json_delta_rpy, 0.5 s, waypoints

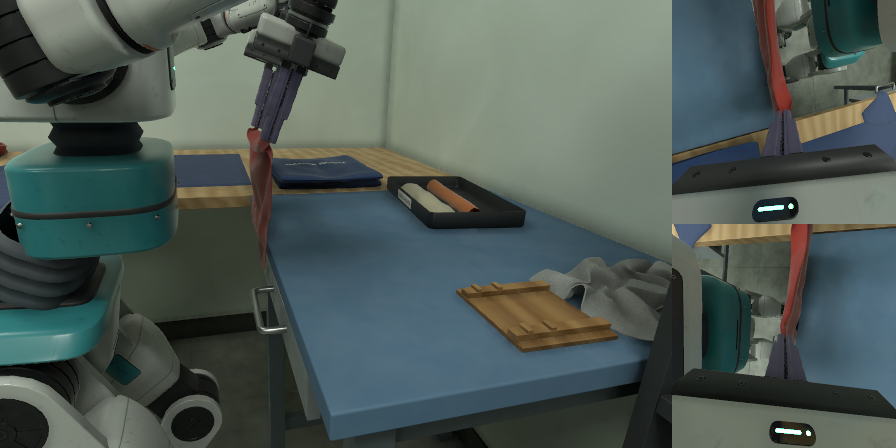R 287 9 1002, -29 22 -93, 95 -5 -31, 2. L 302 231 999, -31 -4 -95, -95 6 31, 2. Base. Camera 163 -715 1087, 30 90 -31, 95 -31 3

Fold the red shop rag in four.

{"right": {"position": {"x": 52.6, "y": -2.1, "z": -8.3}, "rotation": {"roll": -0.3, "pitch": -4.5, "yaw": 0.1}, "grip": 0.00}, "left": {"position": {"x": 52.0, "y": -2.6, "z": -8.3}, "rotation": {"roll": -0.2, "pitch": -4.2, "yaw": -0.2}, "grip": 0.03}}
